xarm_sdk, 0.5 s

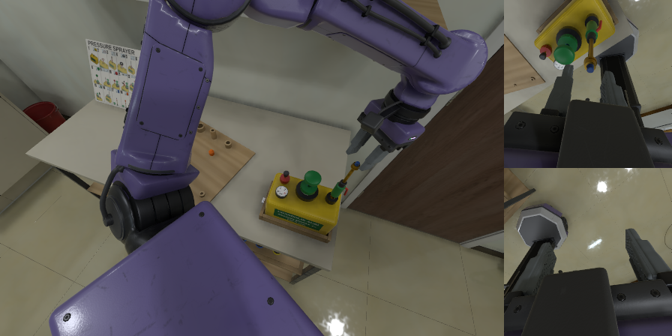R 417 -569 464, 0 0 -100, 0 -100 0, 94. L 469 97 375, -13 5 -99, -35 -94 0, 38. Base. Head 48 56. Camera 98 52 747, 37 42 -83, 74 -67 0
right.set_servo_cartesian([416.5, -568.9, 464.0, 180.0, 0.0, 0.0])
right.set_gripper_position(850)
left.set_servo_cartesian([468.6, 97.4, 375.5, -179.8, 8.0, -20.5])
left.set_gripper_position(346)
base.move(0.0, 0.0, 0.0)
head.move(48.1, 56.0)

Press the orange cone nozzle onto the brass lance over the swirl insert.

right.set_servo_cartesian([416.2, -568.7, 464.2, 180.0, 0.0, 0.1])
left.set_servo_cartesian([445.4, 196.6, 372.1, -179.7, 7.8, -10.6])
